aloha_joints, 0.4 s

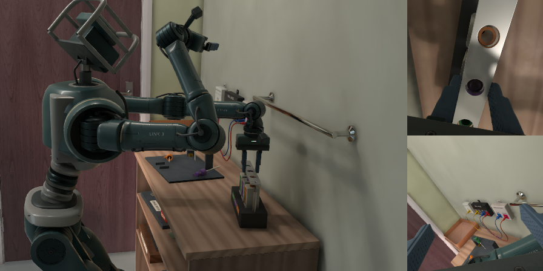R joints 92 34 -23 122 -103 77 54, 370 -66 606, 61 79 -7, 74 -60 -31, 110. L joints 88 -13 -76 30 -103 96 -61, 582 -46 167, 0 -1 -100, -98 22 0, 35. Torso joints 380. Base. Camera -46 -1569 689, 28 93 -24, 96 -27 5
[1.537, -0.225, -1.323, 0.525, -1.802, 1.667, -1.058, 0.32, 1.597, 0.593, -0.403, 2.138, -1.802, 1.342, 0.950, 1.00, 0.380, 0.000, 0.000, 0.000]

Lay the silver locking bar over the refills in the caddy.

[1.520, -0.222, -1.331, 0.530, -1.807, 1.652, -1.057, 0.24, 1.597, 0.593, -0.403, 2.138, -1.802, 1.342, 0.950, 1.00, 0.380, 0.000, 0.000, 0.000]
